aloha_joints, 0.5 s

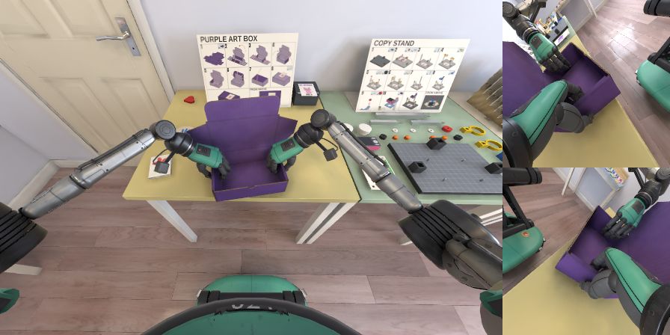R joints 46 29 -40 82 79 -85 -69, 491 -99 787, 0 0 -100, -18 98 0, 4, tips 14 37 124, 17 55 125, 3 57 125, -13 55 120, -28 55 109. L joints 49 45 -53 94 89 -68 -58, 469 124 789, 0 -2 -100, -1 100 -2, 16, tips 16 -37 122, 21 -68 125, 4 -67 124, -12 -64 120, -28 -66 109. Torso joints 235. Base. Head 0 45. Camera 138 0 1278, 61 0 -80, 0 -100 0
[0.851, 0.791, -0.925, 1.640, 1.562, -1.186, -1.017, 0.16, 0.016, -0.037, 0.122, 0.021, -0.068, 0.125, 0.004, -0.067, 0.124, -0.012, -0.064, 0.120, -0.028, -0.066, 0.109, 0.808, 0.503, -0.704, 1.436, 1.373, -1.483, -1.209, 0.04, 0.014, 0.037, 0.124, 0.017, 0.055, 0.125, 0.003, 0.057, 0.125, -0.013, 0.055, 0.120, -0.028, 0.055, 0.109, 0.235, 0.000, 0.000, 0.000, 0.001, 0.785]

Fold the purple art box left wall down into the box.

[0.852, 0.789, -0.928, 1.638, 1.558, -1.188, -1.018, 0.00, 0.019, -0.060, 0.111, 0.020, -0.049, 0.119, 0.004, -0.061, 0.122, -0.012, -0.064, 0.121, -0.028, -0.065, 0.109, 0.805, 0.503, -0.702, 1.437, 1.372, -1.477, -1.205, 0.00, 0.022, 0.065, 0.111, 0.019, 0.037, 0.117, 0.003, 0.056, 0.125, -0.012, 0.050, 0.118, -0.028, 0.052, 0.108, 0.235, 0.000, 0.000, 0.000, 0.002, 0.785]
